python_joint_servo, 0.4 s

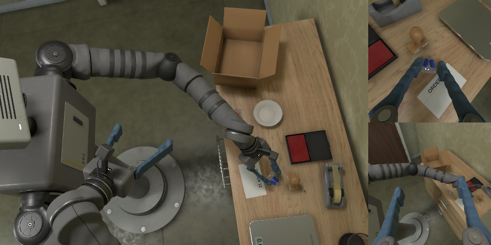R joints 88 41 -27 135 -111 108 -5, 343 -62 505, 37 73 -57, 92 -39 10, 124. L joints 62 9 -70 70 -144 64 -8, 689 -104 47, 43 -46 -78, -74 -68 0, 35. Camera 534 -283 1239, -11 32 -94, 99 -5 -14
right.servo_j([1.537, 0.708, -0.463, 2.348, -1.942, 1.878, -0.087])
right.gripper.move(0.124)
left.servo_j([1.090, 0.156, -1.223, 1.217, -2.512, 1.121, -0.140])
left.gripper.move(0.035)

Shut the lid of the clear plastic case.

right.servo_j([1.536, 0.709, -0.462, 2.349, -1.941, 1.877, -0.087])
left.servo_j([1.282, -0.038, -1.346, 0.847, -2.385, 1.452, -0.324])
left.gripper.move(0.050)
